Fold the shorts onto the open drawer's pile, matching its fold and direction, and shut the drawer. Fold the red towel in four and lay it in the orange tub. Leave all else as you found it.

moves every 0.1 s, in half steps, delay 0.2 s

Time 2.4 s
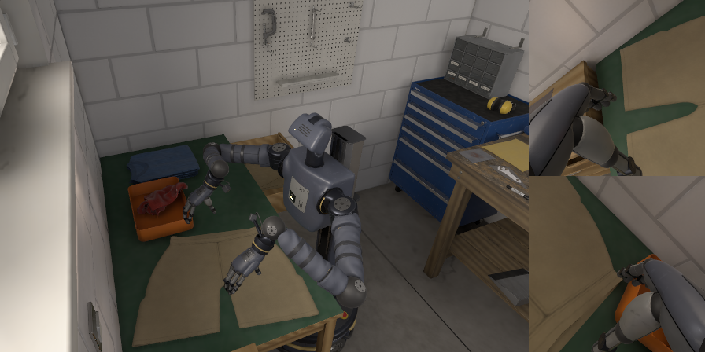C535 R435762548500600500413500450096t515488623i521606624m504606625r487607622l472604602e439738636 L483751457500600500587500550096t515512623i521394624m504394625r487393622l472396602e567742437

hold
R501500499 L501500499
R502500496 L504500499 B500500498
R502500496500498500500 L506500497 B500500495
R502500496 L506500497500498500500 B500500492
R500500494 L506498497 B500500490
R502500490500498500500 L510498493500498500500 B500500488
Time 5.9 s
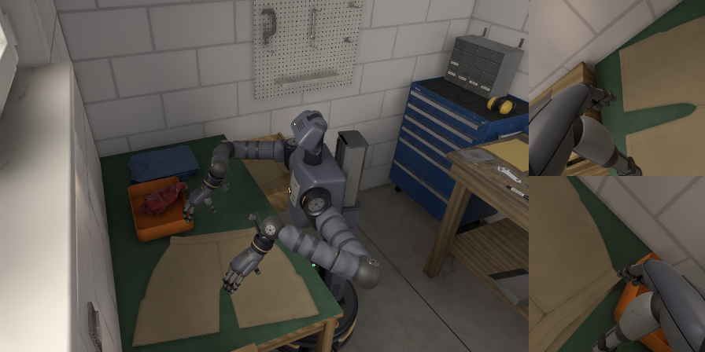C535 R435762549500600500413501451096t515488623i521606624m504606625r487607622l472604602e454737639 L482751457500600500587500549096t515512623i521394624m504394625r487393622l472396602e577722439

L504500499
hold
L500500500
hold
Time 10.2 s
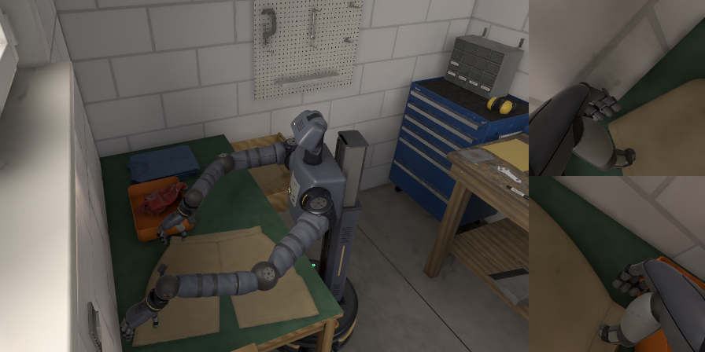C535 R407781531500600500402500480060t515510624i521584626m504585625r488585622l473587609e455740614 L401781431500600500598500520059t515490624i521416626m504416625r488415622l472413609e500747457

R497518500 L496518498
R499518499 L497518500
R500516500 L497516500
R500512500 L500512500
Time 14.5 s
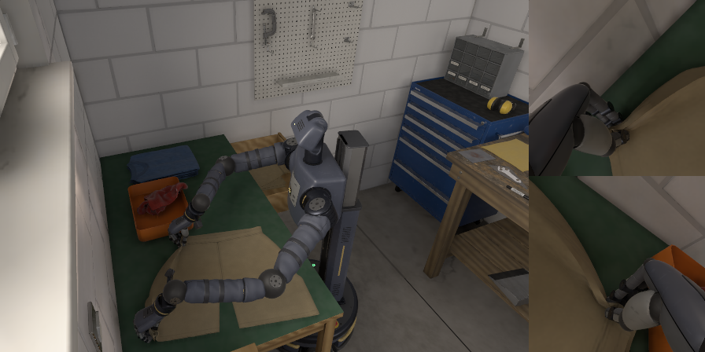C535 R413787532500600500402500480001t515535625i522550626m504551626r487548622l473549609e455745617 L406787432500600500598500520000t517464624i521449626m504450625r488453622l473451609e506752453

hold
R501506501 Li496521490
hold
R501504501 L501500499
R501500501 L501496499
R504494502 L504488499t502467484m501510495
R506488503 L506478500
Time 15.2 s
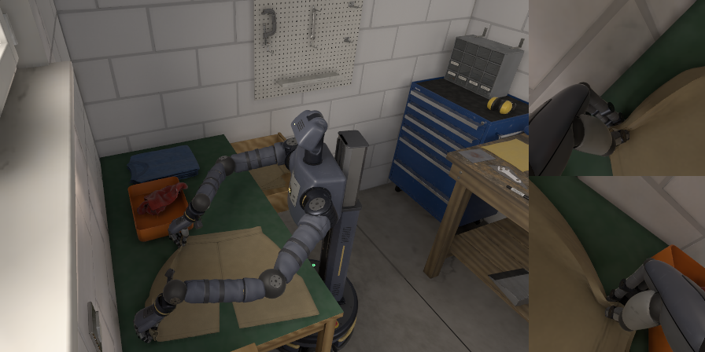C535 R413787532500600500402500480000t515536625i522551626m502551626r487548622l473549609e455745617 L406787432500600500598500520000t517464625i522449626m503450625r488453622l473451609e506752453

R506482503 L510468502
R507476502 L511464503t502466484
R507476502t504536483i496479490 L511462503e510480488
R508476503 L514460503e513482488
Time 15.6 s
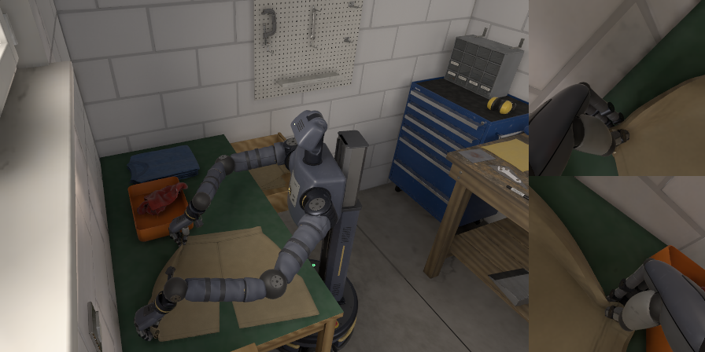C535 R414785533500600500402500480000t515536625i523551626m502551626r487547622l473549609e455744617 L407783432500600500598500520000t517464625i522449626m502451625r488453622l473451609e507751452

R508478503 L518456502
R508476503500500503500 L520456506500502503500
R510478505 L522454506
R511480503500500503500 L525454506500500503500
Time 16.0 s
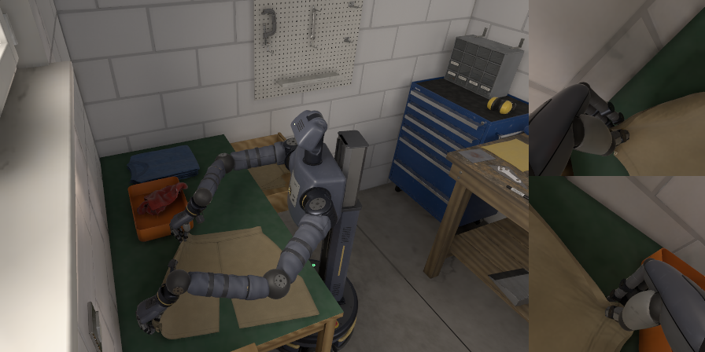C535 R415780533500600500402500480000t515536625i522551626m502551626r487547622l473549609e454742618 L410775433500600500598500520000t517464625i522448626m502451625r488453622l473451609e510748449

R511480503500500503500 L527452505
R511480503498500504500 L528454506500500503500
R513480502 L531456507
R513480502500500503500 L534458507500500503500
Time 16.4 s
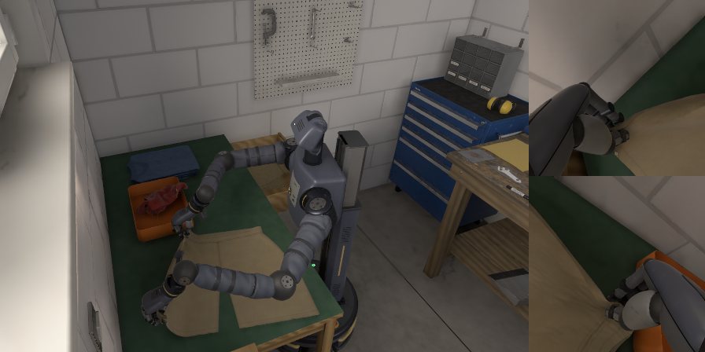C535 R417776533498600500402498480000t515536625i522551626m502551626r487547622l473549609e454739619 L415765434498600500598503520000t517464625i522448626m502451625r488453622l473451609e514746446

R514482503500500503500e500500503 L534460507500500503500
R513482505500500503500 L534462507500500503500
R514484503500500503500 L535464508
R515484505500500503500 L538466508500500503500
